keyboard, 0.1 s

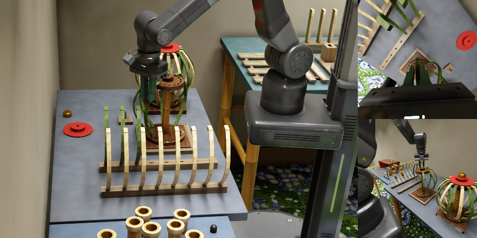R -51 784 1642, 1 100 0, -81 0 58, 15. Base. Camera 1742, 3 46 89, 100 -5 0

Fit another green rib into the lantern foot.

> a4 r12 s14 q4 z9
